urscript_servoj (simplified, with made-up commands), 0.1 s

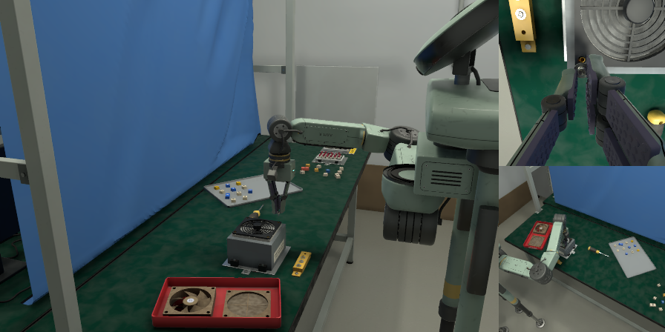R joints 90 100 -78 111 -76 97 -66, 600 -246 151, 0 0 -100, 100 -1 0, 7. Torso joints 605. Base. Camera 240 1002 712, 32 -89 -31, -94 -34 -2
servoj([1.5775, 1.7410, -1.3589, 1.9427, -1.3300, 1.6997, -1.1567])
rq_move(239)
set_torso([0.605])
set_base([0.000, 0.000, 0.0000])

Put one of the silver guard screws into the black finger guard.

servoj([1.5785, 1.7364, -1.3654, 1.9472, -1.3370, 1.6941, -1.1553])
rq_move(242)
set_base([0.000, 0.000, -0.0001])
